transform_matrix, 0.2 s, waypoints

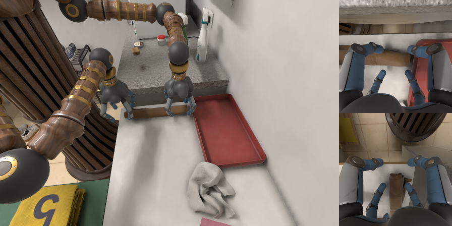R 403 -30 858, 0 0 -100, 36 93 0, 95, tips 0 -58 179, 57 0 179, 0 57 179, -58 0 179. L 668 84 860, 0 0 -100, 36 93 0, 96, tips 0 58 179, 58 0 179, 0 -58 179, -57 0 179. Base. Camera 834 -444 1419, -26 62 -74, 94 33 -5
right matrix: -0.934 0.357 -0.004 0.403 0.357 0.934 -0.003 -0.030 0.003 -0.005 -1.000 0.858; gripper: 0.095; thumb: 0.000 -0.058 0.179; index: 0.057 0.000 0.179; middle: 0.000 0.057 0.179; ring: -0.058 0.000 0.179
left matrix: -0.933 0.361 0.000 0.668 0.361 0.933 0.002 0.084 0.000 0.002 -1.000 0.860; gripper: 0.096; thumb: 0.000 0.058 0.179; index: 0.058 0.000 0.179; middle: 0.000 -0.058 0.179; ring: -0.057 0.000 0.179
base: 0.000 0.000 0.000

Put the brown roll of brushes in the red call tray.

right matrix: -0.934 0.358 -0.005 0.402 0.358 0.934 -0.002 -0.029 0.004 -0.004 -1.000 0.854; middle: 0.000 0.058 0.179
left matrix: -0.933 0.360 0.000 0.667 0.360 0.933 0.002 0.086 0.001 0.002 -1.000 0.853; middle: 0.000 -0.057 0.179; ring: -0.058 0.000 0.179
